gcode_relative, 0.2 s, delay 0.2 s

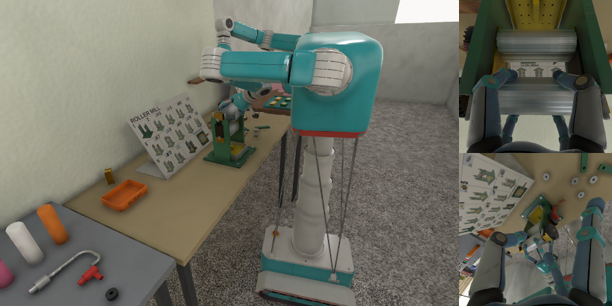R 470 -189 368, 0 33 -94, -97 22 7, 41, tips 0 -27 123, 92 0 112, 0 27 123, -96 0 109. L 412 -38 222, 75 -16 -64, -29 79 -54, 73, tips 0 44 123, 45 0 123, 0 -42 123, -43 0 123. Base. Camera 98 994 619, 26 -83 -49, -96 -26 -6

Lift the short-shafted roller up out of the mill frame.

T1 G91 G1 X0.0 Y0.0 Z0.0 A0.0 B0.0 C0.0 S41.4
T2 G91 G1 X-0.1 Y-0.3 Z4.1 A0.0 B0.0 C0.0 S58.2
